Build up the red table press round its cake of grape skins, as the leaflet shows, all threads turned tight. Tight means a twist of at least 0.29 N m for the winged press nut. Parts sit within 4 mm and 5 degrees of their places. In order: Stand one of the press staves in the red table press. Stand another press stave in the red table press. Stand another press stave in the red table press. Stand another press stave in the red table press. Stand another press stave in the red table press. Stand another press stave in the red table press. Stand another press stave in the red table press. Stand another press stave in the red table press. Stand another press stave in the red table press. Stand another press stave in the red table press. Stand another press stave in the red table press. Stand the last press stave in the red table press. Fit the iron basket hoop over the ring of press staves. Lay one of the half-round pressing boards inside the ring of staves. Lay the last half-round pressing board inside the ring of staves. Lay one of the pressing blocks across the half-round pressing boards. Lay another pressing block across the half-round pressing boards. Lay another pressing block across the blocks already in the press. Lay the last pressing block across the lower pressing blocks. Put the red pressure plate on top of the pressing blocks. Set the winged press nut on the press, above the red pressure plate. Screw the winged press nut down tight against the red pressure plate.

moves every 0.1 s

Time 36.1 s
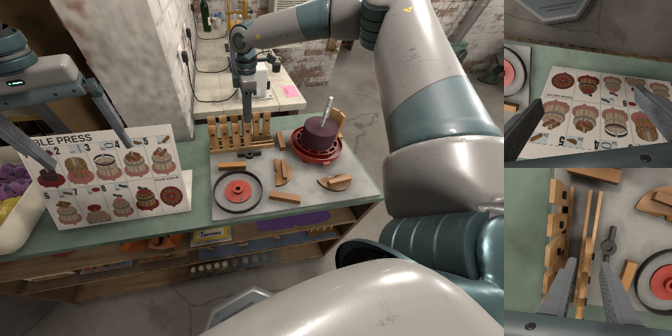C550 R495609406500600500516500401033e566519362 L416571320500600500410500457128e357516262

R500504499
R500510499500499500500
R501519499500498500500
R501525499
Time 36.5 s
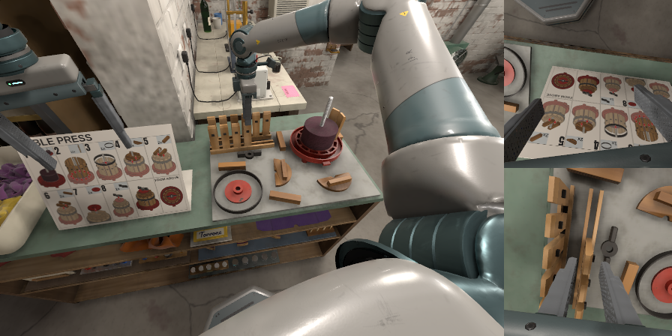C550 R495613406500600500517500402033e566521363 L416571321500600500410500457128e357516262

R501526499500498500500
R500520499
R500512499
hold
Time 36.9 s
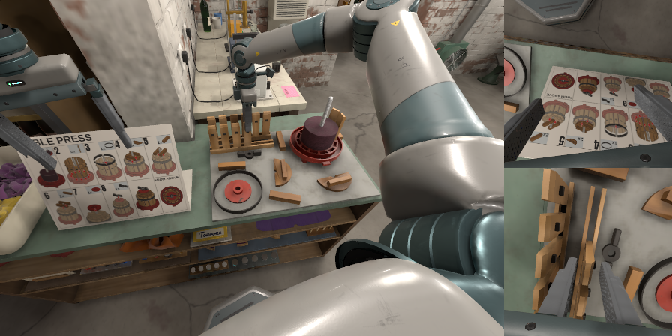C550 R495620406500600500519500402033e565525364 L416571320500600500410500457128e357516261

hold
R501499498500500500467
hold
R500499499
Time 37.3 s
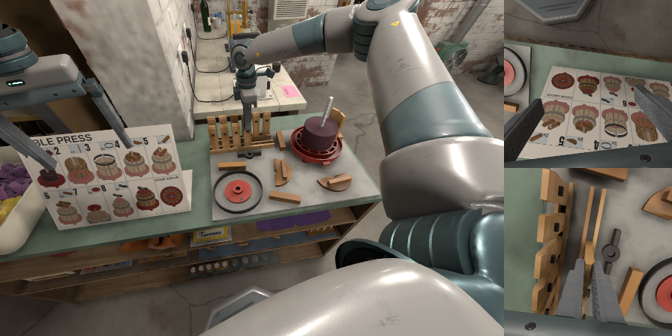C550 R496620406500600500519500402011e565525364 L416571321500600500410500457128e357516262

R500499499
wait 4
R501500499
hold
hold
R501494499
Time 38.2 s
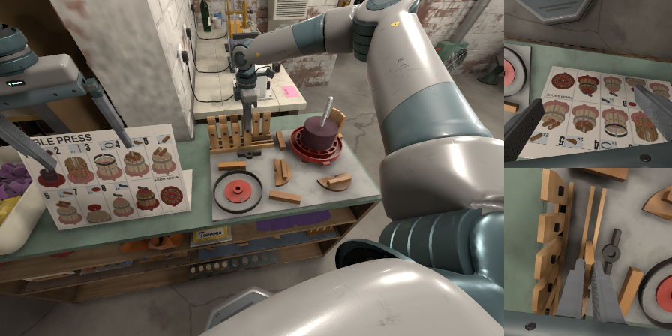C550 R496620406500600500519500402011e566525364 L416571321500600500410500457128e357516262

R501486499
R501470499500499500500
R503456499501497500500
R511446500501490500500
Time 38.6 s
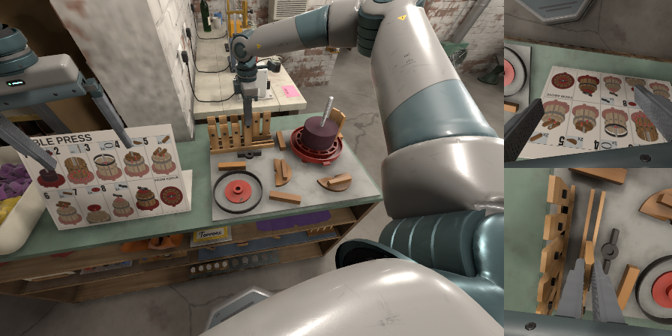C550 R496612406500600500520500402011e567522363 L416571320500600500410500457128e357516261

R521443503500481500500
R535450507500469500500e525485491
R546460510500459500500
R554470511500452500500
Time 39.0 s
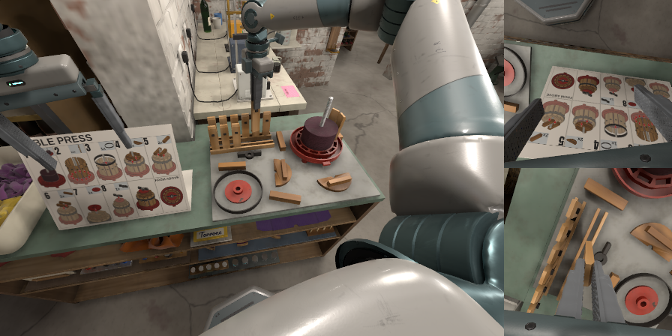C550 R506596408500600500549500413011e576516360 L416571321500600500410500457128e357516262

R557477511500448500500
R558479512500447499500
R558480512500446499500
R558480512500446499500
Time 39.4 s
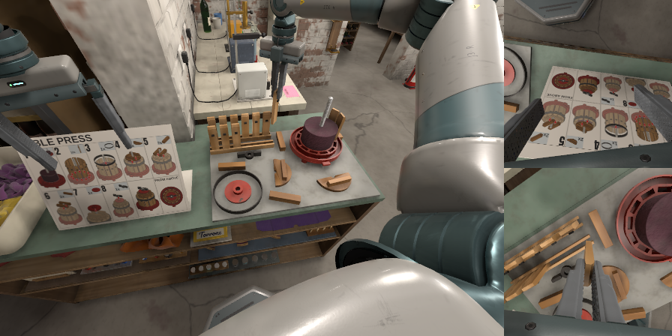C550 R525588413500600500590500456011e589518356 L416571321500600500410500457128e356516262

R558481512500446500500e529506489
R558481512500446500500e526504489
R558480512500446500500e523503489
R558480511501446499500
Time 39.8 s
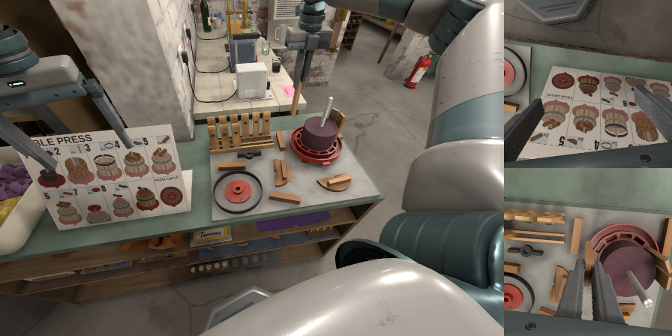C550 R545582417499600500598501517011e600520352 L416571321500600500410500457128e356516262

R558480511501446499500
R558481511500446499500
R557485511500447500500
R552502510500451500500
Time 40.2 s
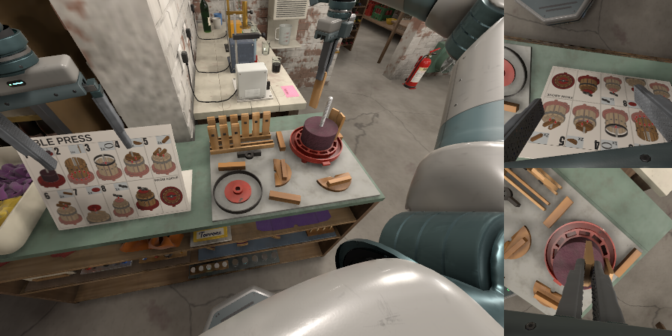C550 R564576421500600500570501572011e607522348 L416571321500600500410500457128e356516262

R545522509500458500500
R531542506500471499500e511518497
R517555503501483499500
R507558500
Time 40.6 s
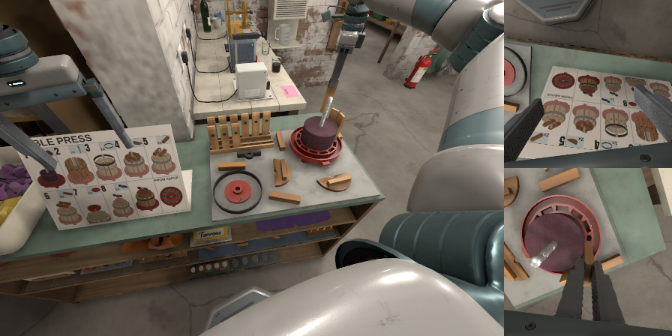C550 R576588424500600500538500593011e611528347 L416571321500600500410500457128e356516262

R502555498
R500542498
R499529498
R499515499
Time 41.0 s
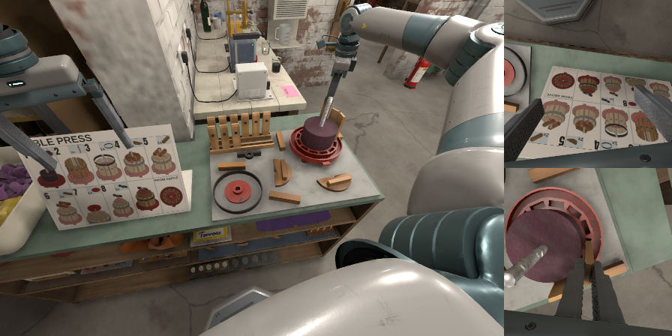C550 R577604424500600500535500594011e613534346 L416571321500600500410500457128e356516261

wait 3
R500498498
hold
hold
R499499498
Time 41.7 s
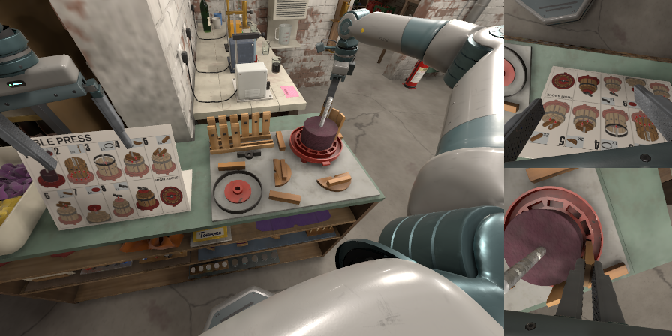C550 R577606424500600500535500593011e614535346 L416571321500600500410500457128e356516262

R498500498
R498503498
R499504498
R500505498
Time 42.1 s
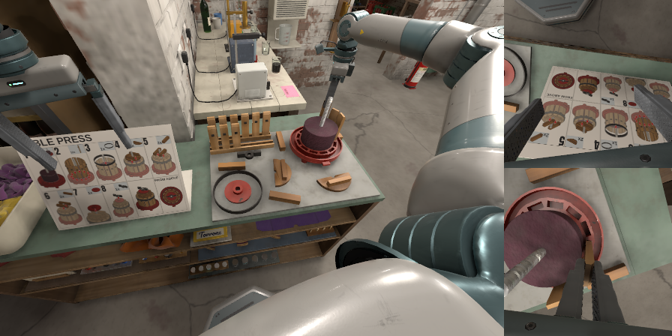C550 R577607424500600500535500594011e614535347 L416571321500600500410500457128e356516262

R500506499
R500506499
R500506499
R499506498
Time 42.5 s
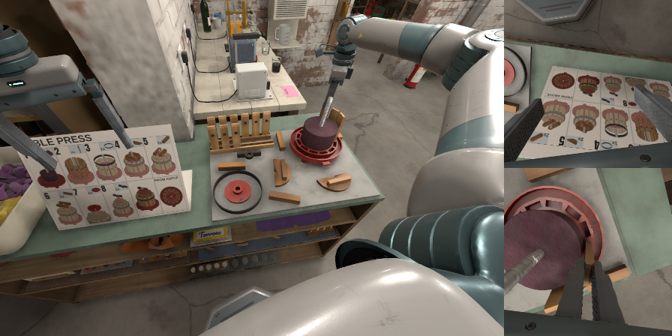C550 R577609424500600500535500594011e614536347 L416571321500600500410500457128e356516262

R499505498
R499505498
R500505499
R500506499
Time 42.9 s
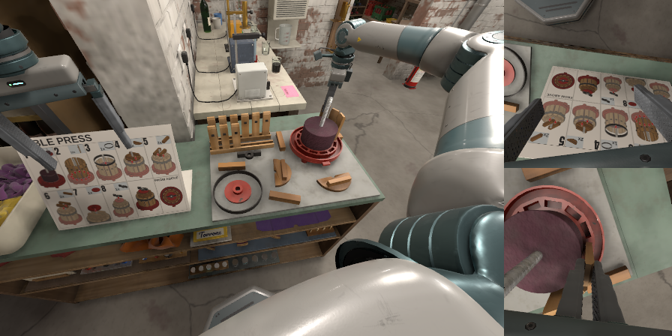C550 R577612424500600500535500594011e614537347 L416571321500600500410500457128e356516262

R500505498
hold
hold
hold
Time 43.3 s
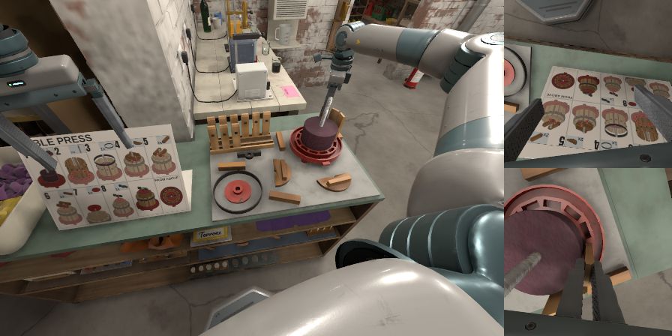C550 R577613424500600501535499594011e614538347 L416571321500600500410500457128e356516262

hold
R500500499499500500522
hold
hold
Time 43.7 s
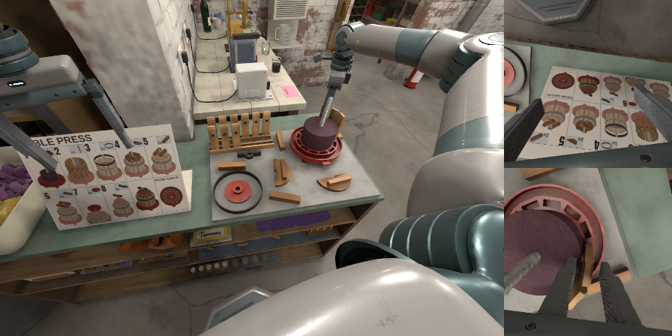C550 R577613424500600500535500594033e614538347 L416571321500600500410500457128e356516262

hold
R499491498
R499479498
R495465497501503500500
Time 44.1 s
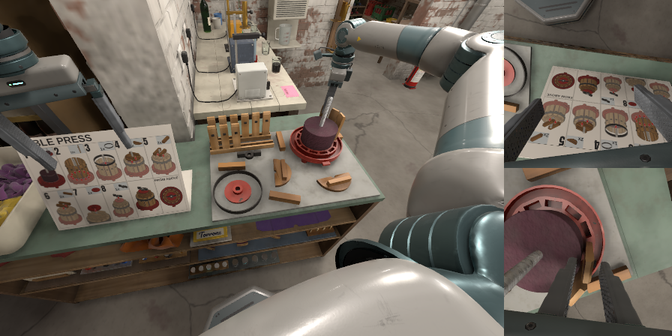C550 R577610424500600500536500593033e613537347 L416571321500600500410500457128e356516262

R488455496500509500500e492481502
R474457493500521500500
R457471489500534500500
R443487486500545500500
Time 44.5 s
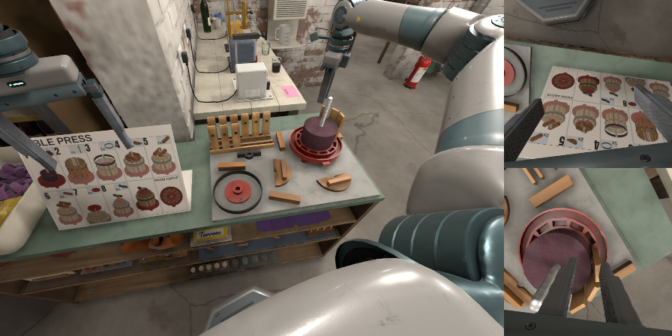C550 R567598422500600500559500581033e611531348 L416571321500600500410500457128e356516262

R436498484500551500500
R434504484500553500500e469489516
R434506484500554500500
R434506484500554500500
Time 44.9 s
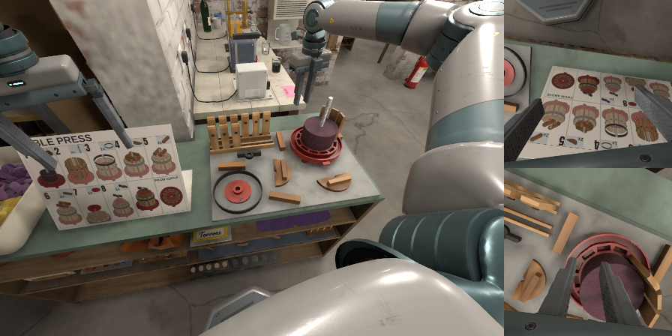C550 R545599417501600500595499532033e602527352 L416571321500600500410500457128e356516262

R434506483500554501500
R433506483500554501500
R433507483500555501500e455491516
R433507484500555500500
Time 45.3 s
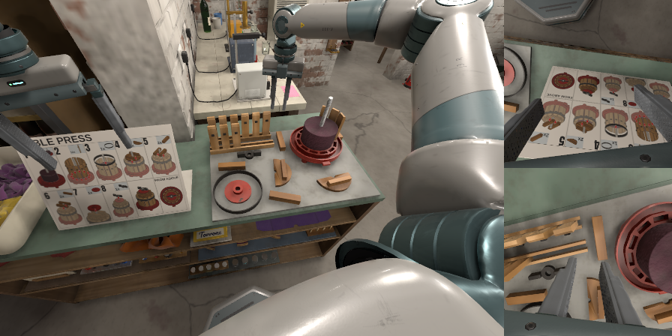C550 R523602412500600500595500470033e590525357 L416571321500600500410500457128e356516262

R434506484500554500500
R434506484500554500500
R434506484500554500500
R436507484501552500500
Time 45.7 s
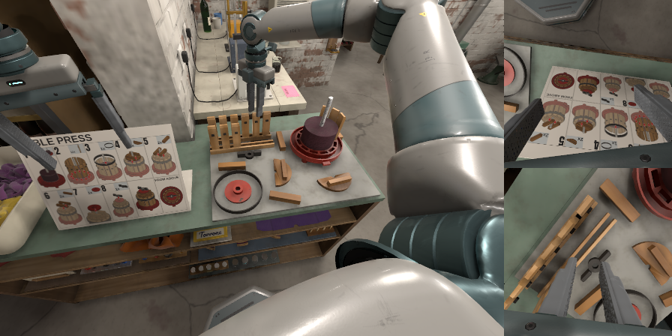C550 R501604408501600499560499420033e573521362 L416571321500600500410500457128e357516262

R441508485501549500500e447494506
R452509488501540501500e456497504
R467510491500528501500
R482509495500516501500
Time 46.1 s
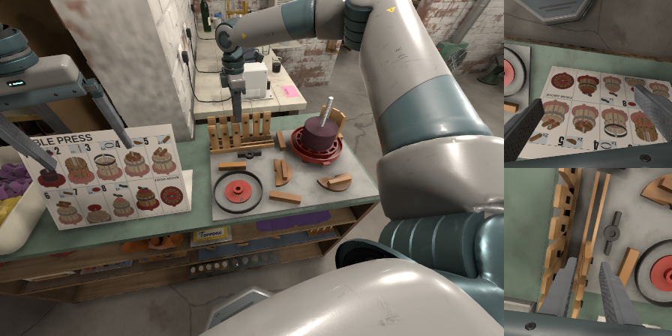C550 R486608404501600500520500402033e559520363 L416571321500600500410500457128e357516262

R492505497
hold
hold
hold
R501504499
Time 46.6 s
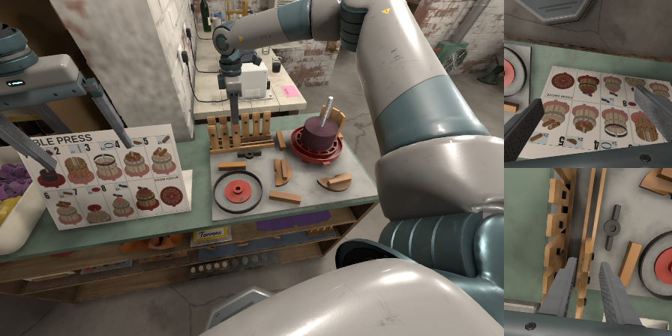C550 R484609404500600500517500401033e557520364 L416571320500600500410500457128e357516262

R501510499
R501519499
R501525500
R500525500
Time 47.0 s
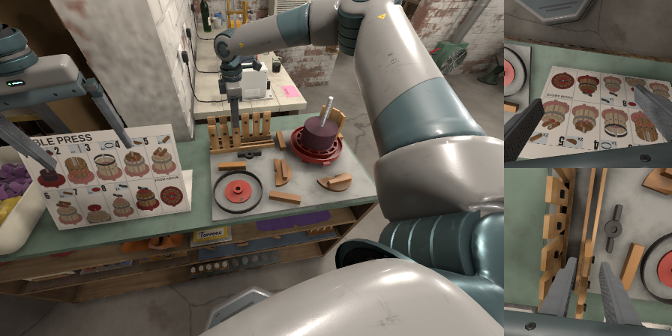C550 R484614404500600500517500401033e556523364 L416571321500600500410500457128e357516262

R500520500
R500511499
hold
R501501499
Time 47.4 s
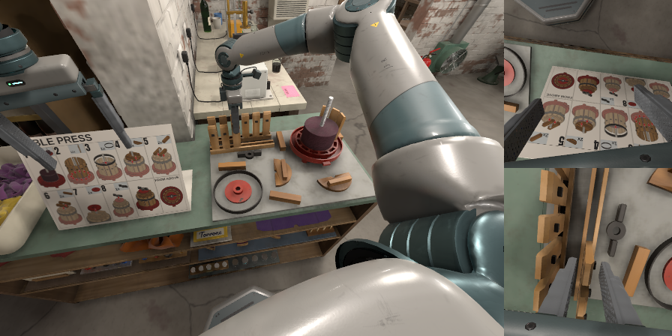C550 R484620404500600500517500401033e556526365 L416571320500600500410500457128e357516262

R501500499500500500467
hold
hold
hold
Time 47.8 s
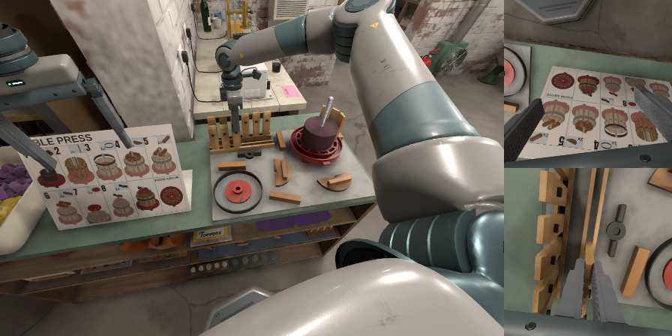C550 R484620404500600500517500401011e556526365 L416571321500600500410500457128e357516262

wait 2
R500493499
R501484499
R501469499500499500500
R504456499500496500500
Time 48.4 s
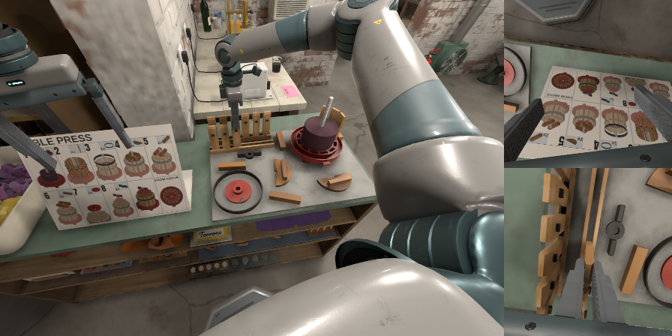C550 R484616404500600500517500401011e557524364 L416571320500600500410500457128e357516261

R512446501500488500500
R521443504500478500500
R533453508500465500500
R542466510500455500500e532494494
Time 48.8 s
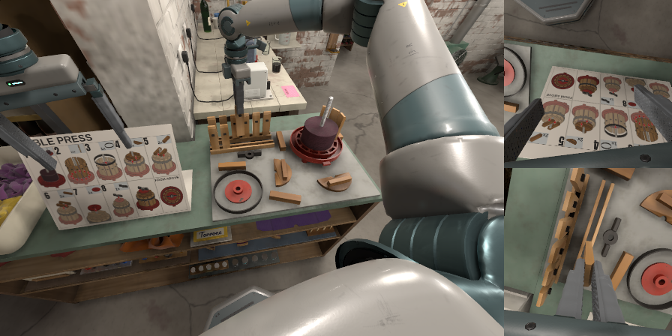C550 R490598406500600500538500408011e563517362 L416571320500600500410500457128e357516262

R548477511500449500500e535500495
R550483511500447500500e535504495
R550485511500446500500e534507495
R550487512500446499500e532508494
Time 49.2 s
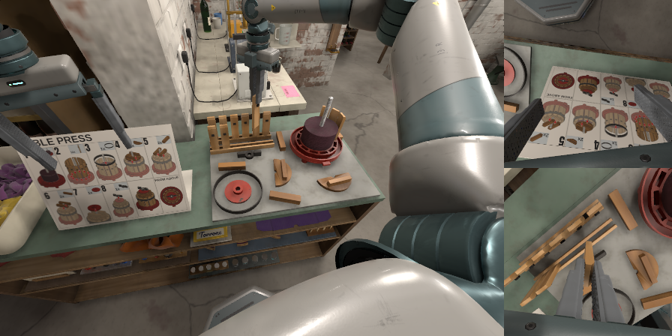C550 R506592410499600500584500445011e576517360 L416571321500600500410500457128e356516262

R549487512501446500500e531508494
R549487511501446500500
R550487511500445500500
R550486511500445499500
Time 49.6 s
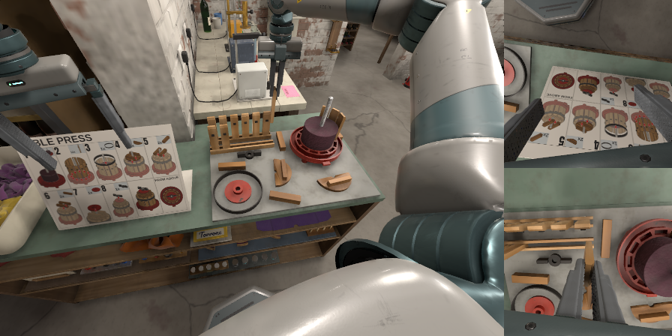C550 R523588414499600500600501505011e587520357 L416571321500600500410500457128e356516262

R550487511500445499500
R549487511500446500500
R549487511500446500500e520504492
R549486512500446500500
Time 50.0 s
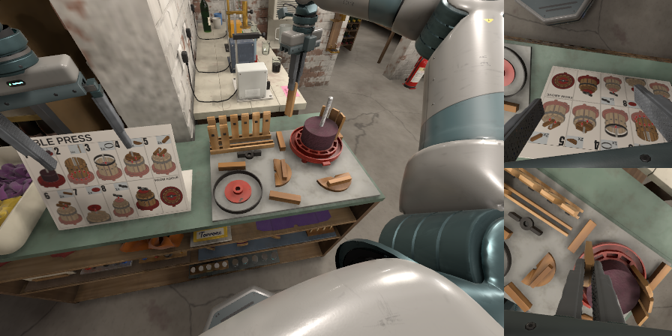C550 R539584418499600500577501563011e596523354 L416571321500600500410500457128e356516262

R549486511501445499500
R549487511501445500500
R549495511501446500500
R547506511500448500500
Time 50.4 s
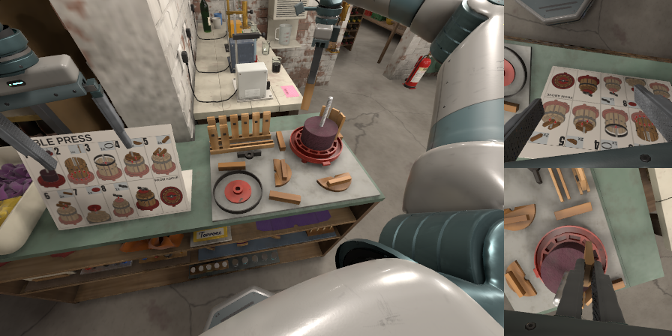C550 R556580423499600500525500597011e603524351 L416571321500600500410500457128e356516262

R537527508500459499500
R525545505500471499500e510519498
R513555502500484499500
R505554500
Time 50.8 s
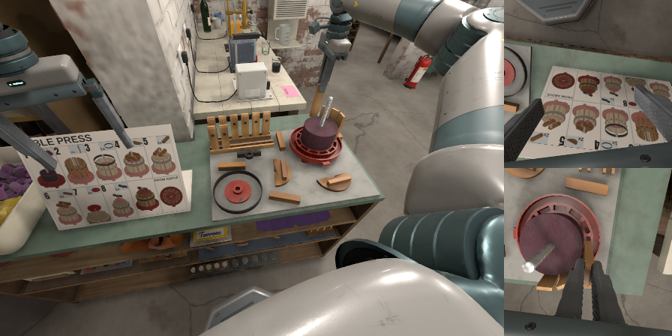C550 R566593425500600499486501599011e607530350 L416571321500600500410500457128e356516262

R502542498
R501529498
R500515498
R499506498
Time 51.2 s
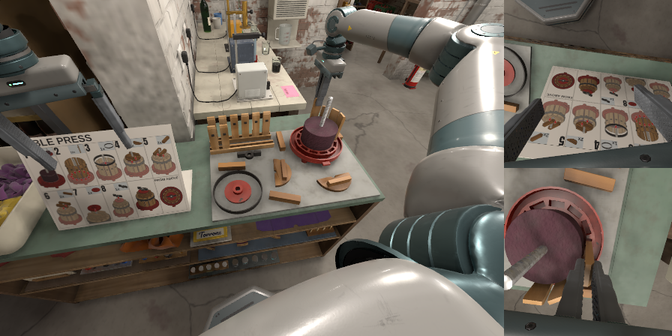C550 R567605425500600499484501599011e608535350 L416571321500600500410500457128e356516261

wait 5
R499498498
hold
hold
R499498499
R498499499
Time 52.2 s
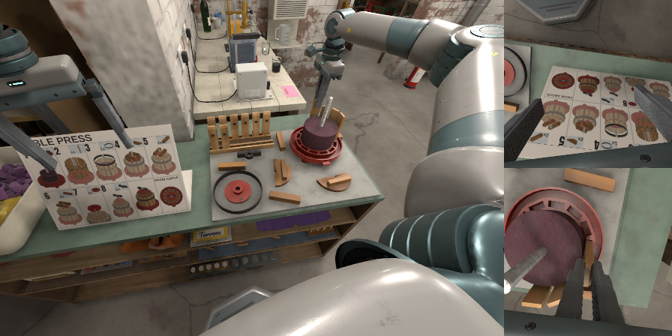C550 R567606425500600500484500599011e608536350 L416571321500600500410500457128e356516262

R498500499
R498503499
R499504498
R499505498
